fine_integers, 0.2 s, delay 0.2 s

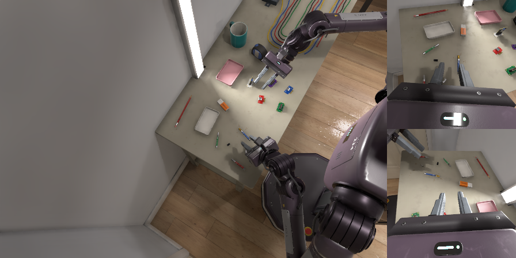R 470 -160 138, 27 75 -60, 96 -17 23, 28. L 402 67 92, 70 -27 -66, -35 -94 1, 32. Camera 308 356 1145, 28 -20 -94, -84 -53 -14
46981,-15957,13768,-18207,-17121,-11163,2784,40160,6704,9188,26885,-4844,12076,3178

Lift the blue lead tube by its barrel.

46638,-14143,12455,-18422,-17223,-10753,2784,39996,4050,6019,27060,-4818,12050,3178
